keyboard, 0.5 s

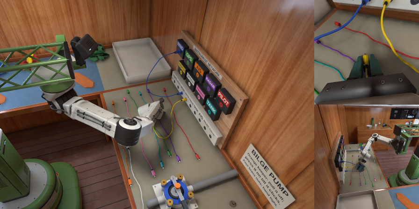R 85 1044 953, 43 67 60, 81 0 -58, 24. Base. Camera 1865, 4 71 70, 100 -5 0

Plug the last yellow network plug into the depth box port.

> x24
